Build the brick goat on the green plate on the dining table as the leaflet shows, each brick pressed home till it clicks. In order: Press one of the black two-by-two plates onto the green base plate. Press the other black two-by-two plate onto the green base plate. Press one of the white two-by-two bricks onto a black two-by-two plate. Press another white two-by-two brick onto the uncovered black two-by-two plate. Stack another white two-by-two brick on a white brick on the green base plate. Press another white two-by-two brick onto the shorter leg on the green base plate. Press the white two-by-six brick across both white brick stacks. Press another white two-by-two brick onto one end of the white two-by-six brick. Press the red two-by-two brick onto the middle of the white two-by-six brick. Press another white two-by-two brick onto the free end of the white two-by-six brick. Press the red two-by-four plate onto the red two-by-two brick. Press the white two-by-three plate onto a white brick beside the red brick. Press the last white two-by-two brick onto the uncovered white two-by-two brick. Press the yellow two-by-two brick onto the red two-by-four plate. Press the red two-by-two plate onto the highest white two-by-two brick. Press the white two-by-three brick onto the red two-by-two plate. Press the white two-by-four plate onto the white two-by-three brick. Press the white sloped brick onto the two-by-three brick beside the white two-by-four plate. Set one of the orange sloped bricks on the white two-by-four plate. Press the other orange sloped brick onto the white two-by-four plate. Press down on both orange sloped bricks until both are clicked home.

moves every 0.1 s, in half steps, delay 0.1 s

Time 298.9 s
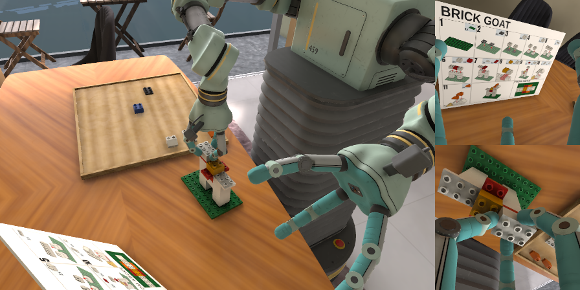C540 R499613384497600503444496583029t500480645i520510646m478512645e485538449 L525569301418539458446424536142t500582647i571459647m429459647e643543313

R501508503
R501504503
R501502503
hold
R501502503
hold
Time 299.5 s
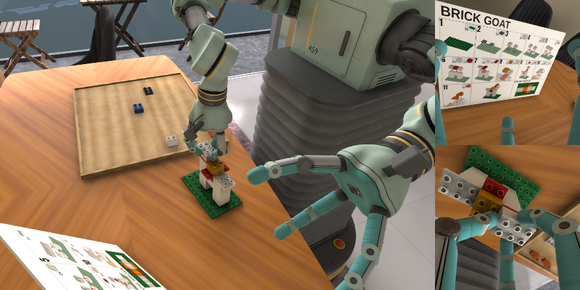C540 R499613384497600503444496582029t500480645i520510646m478511646e485537449 L525569301418539458446424536142t500582647i571459647m429459647e643543313

hold
Rt500504499i490496496m510496496
R501502503t500501500i499500500m501500500
Rt500499500i501501500m499501500
Rt500497500i502501500m498501500
Rt500496500i503502500m497502500
Rt500494500i505503500m496503500
Rt500494500i504503500
Rt500495501m499501500
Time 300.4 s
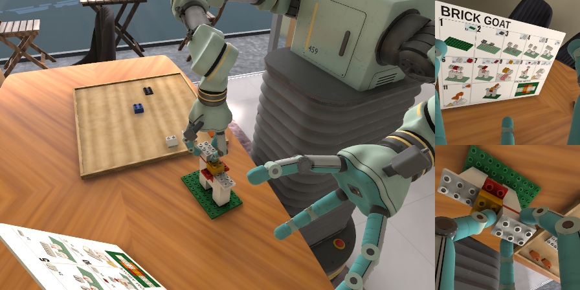C540 R499613384497600503444496582038t500475646i523512646m474514646e485537449 L525569301418539458446424536142t500582647i571459647m429459647e643544313

Rm501500500
Ri501501500
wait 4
R501494503
R500484504498500499500
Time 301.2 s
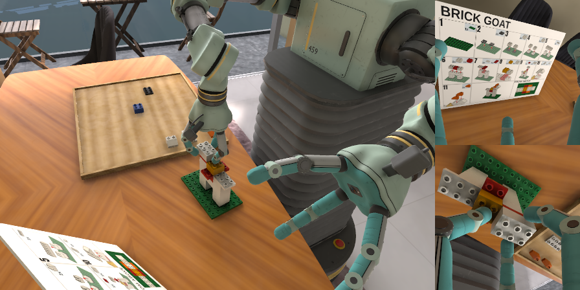C540 R499613384497600503444496582045t500470646i527515646m473515646e485537449 L525569301418539458446424536142t500582647i571459647m429459647e643544313

R500472504497500497500
R500462504495500496500
R500460504495500496500
R501464503
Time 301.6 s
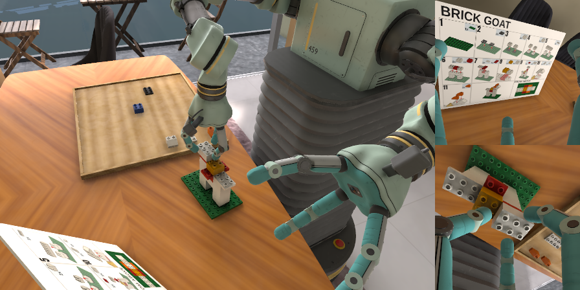C540 R499609384498600502443497582045t500470646i527515646m473515646e485535450 L525569301418539458446424536142t500582647i571459647m429459647e643544313

R503474503496500498500
hold
R501494503
hold
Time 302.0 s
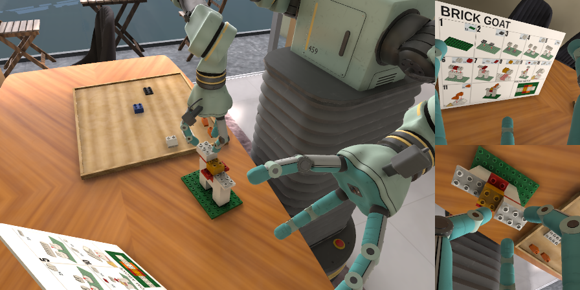C540 R499604384500600500443500582045t500470646i527515646m473515646e484533452 L525569301418539458446424536142t500582647i571459647m429459647e643544313

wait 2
Rt500499500
Rt500492503i506504503m494504503
Rt500477505i520512505m479512505
Rt500461503i535521503m465521503
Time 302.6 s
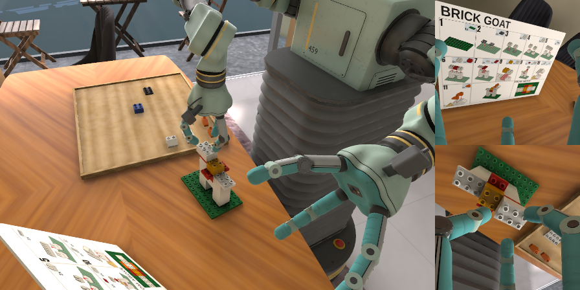C540 R499604384500600500443500582047t500468647i528516647m473515647e484532452 L525569301418539458446424536142t500582647i571459647m429459647e643544313

Rt500456497i537522497m463522498
Rt500470495i527516495m473516495
Rt500485496m486508496
hold
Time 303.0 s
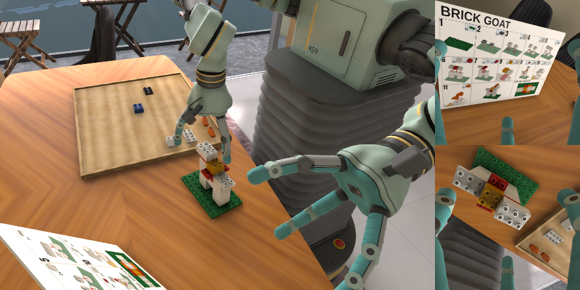C540 R499604384500600500443500582137t500422648i565538649m434538649e484532452 L525569301418539458446424536142t500582647i571459647m429459647e643544313

hold
hold
R501496507t500506500i497498500m504498500
R499490513500502500500t500513500i490494500m511494500
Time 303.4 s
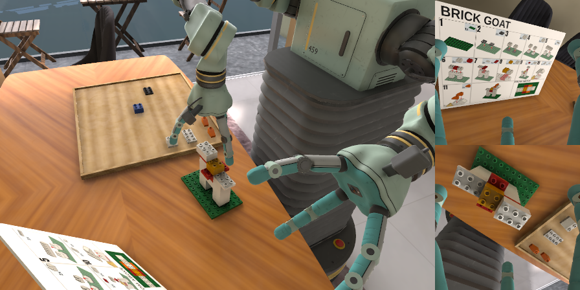C540 R499604384500600500443500582142t500418647i571541647m429541647e484532452 L525569301418539458446424536142t500582647i571459647m429459647e643544313

R495486522
R491486531t500509499i491495499m509495499
R489490541500502500500t500506499i491495499m509495499
R488492549500504500500t500505500i491494500m510494500
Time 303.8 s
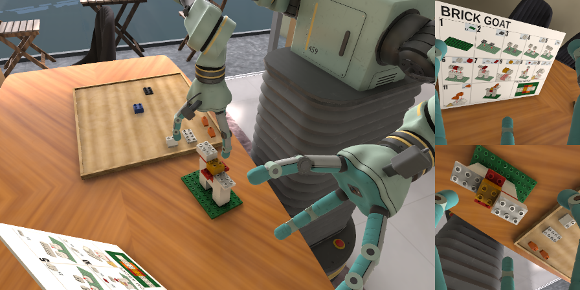C540 R498602386500600500444500583123t500431647i560535647m440535647e483531454 L525569301418539458446424536142t500582647i571459647m429459647e643544313

R485496556t500505500i490494500m510494500
R482498562500504500500t500506500i489494500m511494500
R479500569500506500500t500508500i490494500m510494500
R479502574500506500500t500508500i490494500m510494500
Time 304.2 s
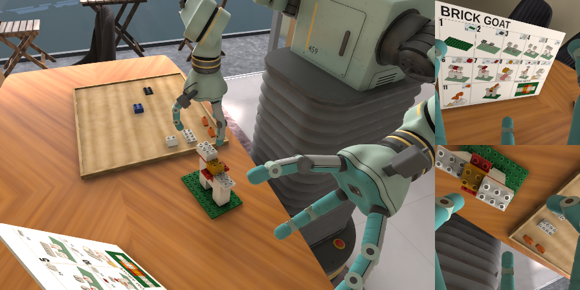C540 R496601393500600500445500584103t500437646i551529647m450529647e480530462 L525569301418539459446424536142t500582647i571459647m429459647e643544313

R479506574500508500500t500508500i490494496m510494495
R480512572500506500500t500508500i490494493m510494492
R481526566500508500500t500509500i489494488m511494487
R483540560500508500500t500510498i490494489m510494490
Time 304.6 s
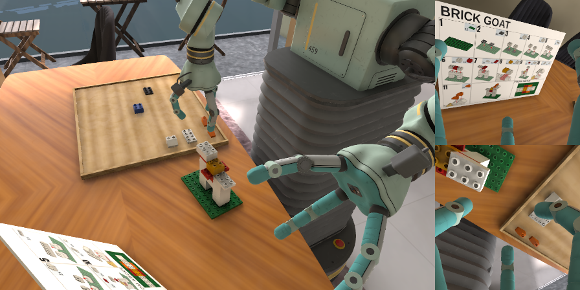C540 R492601406500600500449500586074t500448646i536521643m465520643e477529473 L525569301418539459446424536142t500582647i571459647m429459647e643544314

R485552555500508500500t500512493i496498494m504498494
R487556551500508500500t500512490i497498497m503498498
R487558551500508500500t500512488i498499499
R487558551t500510496i496498498m505497498
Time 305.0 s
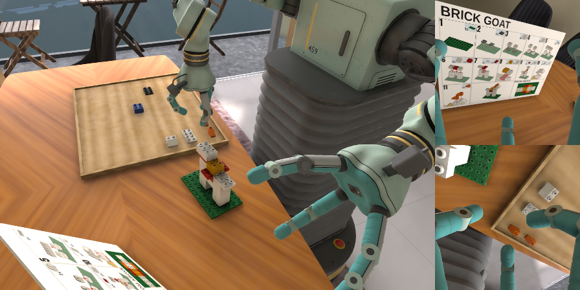C540 R490608414500600499453500588051t500462640i528516634m473516633e474534481 L525569301418539458446424536142t500582647i571459647m429459647e643544313

R487558551500506500500t500509500i486492493m514492493
R488558549500506500500t500497503i499500500m499500500
R487556546500506500500t500498497m496502502
R488552543500506500500t500499496i504502502m496502502
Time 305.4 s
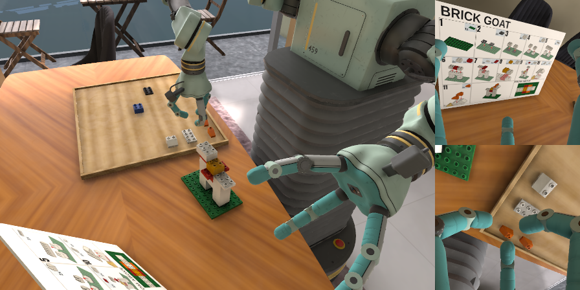C540 R487617422500600500456500590031t500472637i519511629m482511629e472539488 L525569301418539459446424536142t500582647i571459647m429459647e643544314

R488550538i504502501m497502501
R490546535500504500500
R492542529
R493538525500504500500
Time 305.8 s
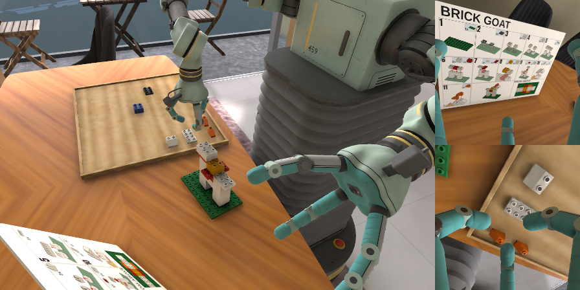C540 R485625428500600500458500591041t500471633i525514632m476514632e471544494 L525569301418539458446424536142t500582647i571459647m429459647e643544314

R496534520
R497530516
R500524511
R499520508
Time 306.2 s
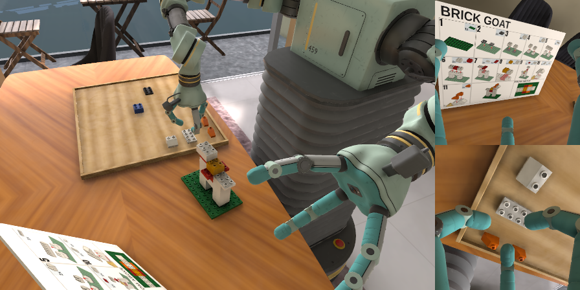C540 R484631431500600500460500591042t500471633i525515632m475514632e471548496 L525569301418539458446424536142t500582647i571459647m429459647e643544314

R500514504
hold
hold
hold
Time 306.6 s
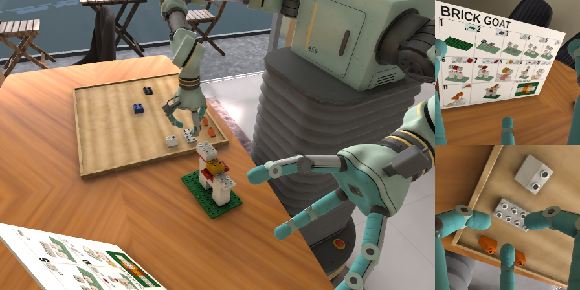C540 R484633432500600500460500592042t500471633i525515632m475514632e471549496 L525569301418539458446424536142t500582647i571459647m429459647e643544314

R501518503
R501536503
R501552503500502500500
R501554503
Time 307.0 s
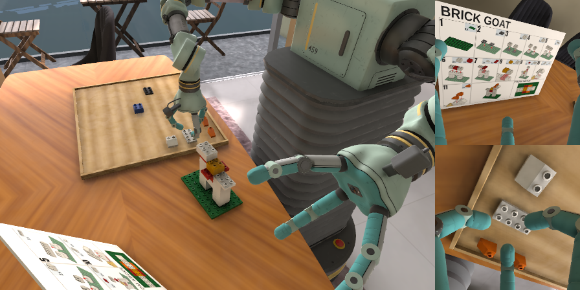C540 R484636432500600500460500592042t500471633i525515632m475514632e471551496 L525569301418539458446424536142t500582647i571459647m429459647e643544314

R501546503
R501536503500500500500
hold
hold
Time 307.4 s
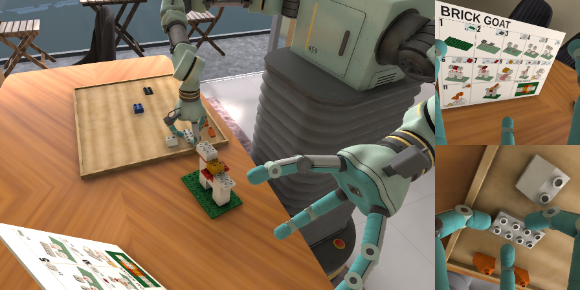C540 R484643432500600500460500592042t500471633i525515632m475514632e471556495 L525569301418539458446424536142t500582647i571459647m429459647e643544314

hold
hold
Rt500506500i497498501m503498501
Ri496498500m504498500
R502502501i496498500m504498500
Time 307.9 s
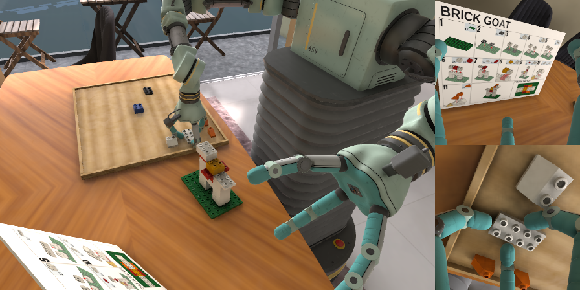C540 R484644432500600500460500592039t500473633i524514633m476514633e471557495 L525569301418539458446424536142t500582647i571459647m429459647e643544314

Rt500503500i495497500m505497500
Rt500502500i498499500
Rt500503500i500500499m500500499
Rt500499499i497499498m503499498
Rt500501498i494497496m506497496
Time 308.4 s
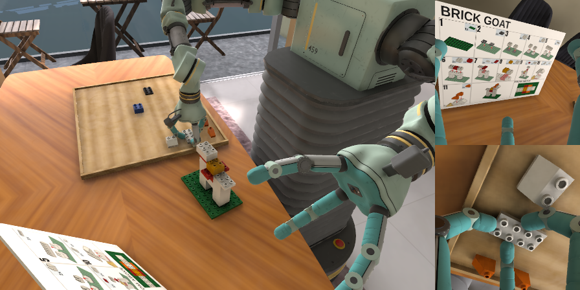C540 R484644432500600500460500592033t500477633i522513633m478512634e471557495 L525569301418539458446424536142t500582647i571459647m429459647e643544314

Rt500502497i491495495m509496495
Rt500503498i491496496
hold
hold
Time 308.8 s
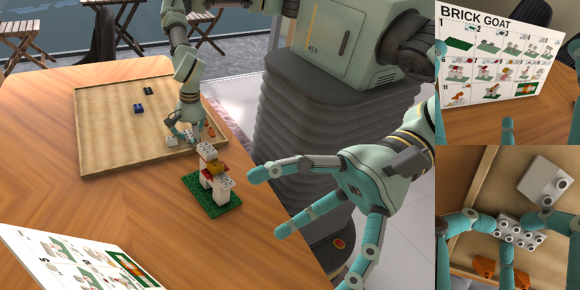C540 R484644432500600500460500592032t500477631i522511632m478511633e471557495 L525569301418539458446424536142t500582647i571459647m429459647e643544314

R501486503
R500468500
R503442493500508500500
R506422481500518500500
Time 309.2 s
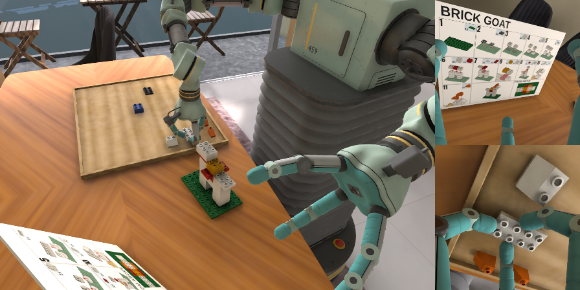C540 R484641432500600500461500592032t500478631i522511633m478511633e471555495 L525569301418539458446424536142t500582647i571459647m429459647e643544314

R510408461500538500500
R515402444500556500500i491498496
R518404432500568500500
R518410427500576500500i491498496
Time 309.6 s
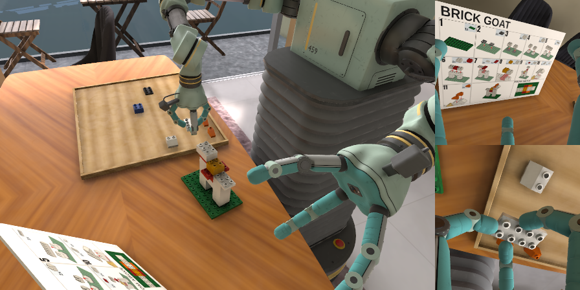C540 R486626425500600500481500598030t500480630i522510633m478510632e471548492 L525569301418539458446424536142t500582647i571459647m429459647e643544314

R520418428500578500500
R519422430500580500500
R519430430500580500500
R521438426500580500500
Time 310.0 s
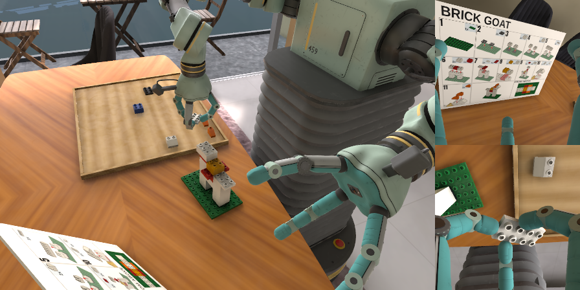C540 R489613414500600500524500597029t500480630i522510633m478510632e473542482 L525569301418539458446424536142t500582647i571459647m429459647e643544314

R524456414500580500500
R527474403500578500500
R528488394500572500500
R527500396500564500500
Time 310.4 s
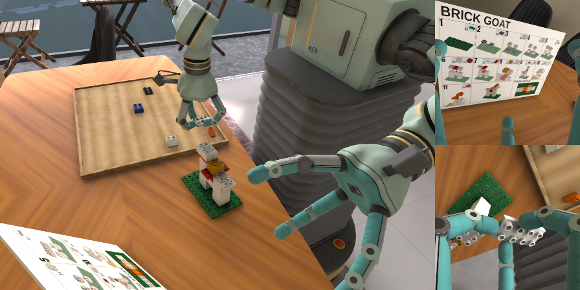C540 R492605399500600501563499577029t500480630i522510633m478510632e476539469 L525569301418539458446424536142t500582647i571459647m429459647e643544314

R524510408498550499500
R520520428497534501500
R513526454497520501500
R508528477
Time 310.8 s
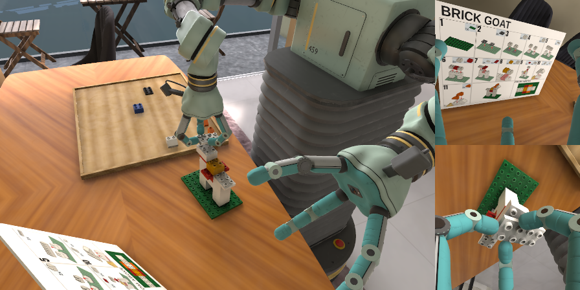C540 R496607385501600501582499558029t500480630i522510633m478510632e481542455 L525569301418539458446424536142t500582647i571459647m429459647e643544313

R503522493
hold
hold
hold
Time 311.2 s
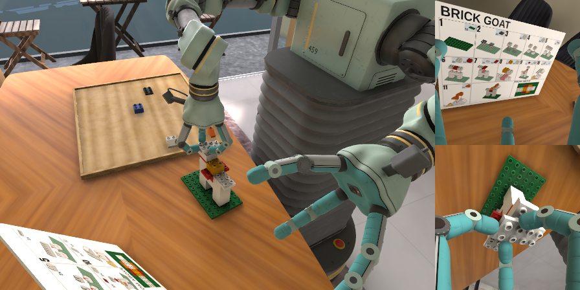C540 R496610382501600500583499555029t500480630i522510633m478510632e482545451 L525569301418539458446424536142t500582647i571459647m429459647e643544313

hold
R498506499514500482500
R494512498528498464500
R494514493534498456500
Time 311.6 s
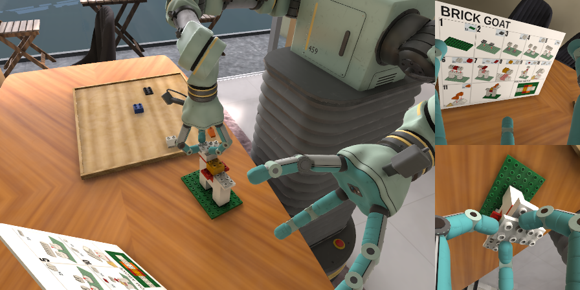C540 R496610382504600504583494555029t500480630i522510633m478510632e483545451 L525569301418539458446424536142t500582647i571459647m429459647e643544313

R496510494525498467500
R499506497512500483500
R498504504
hold
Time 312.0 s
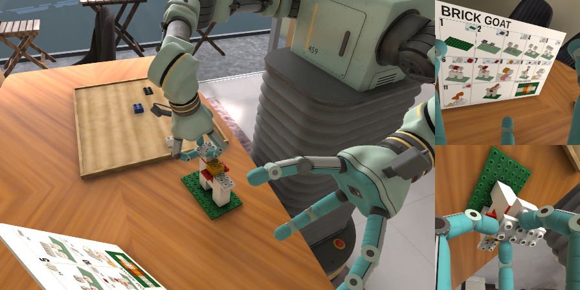C540 R496612381522596517580473554029t500480630i522510632m478509632e488547442 L525569301418539458446424536142t500582647i571459647m429459647e643544313

R501504507
hold
R503506503
hold
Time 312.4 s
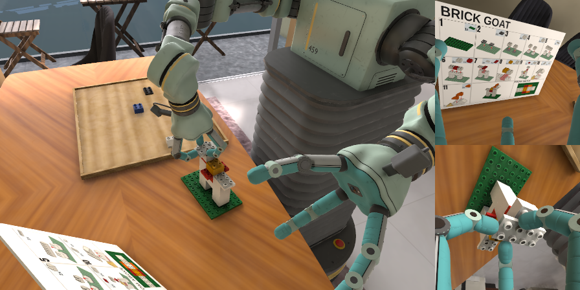C540 R496612382522596517580473554029t500480630i522509632m478509632e488547442 L525569301418539458446424536142t500582647i571459647m429459647e643544313

R501504503m508498497
R501502503
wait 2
Ri495499498m505499498
Ri499500500m501500500
Rt500499500i501501500m499501500
Rt500497500i502501500m497501500
Rt500495500i504502500m496502500
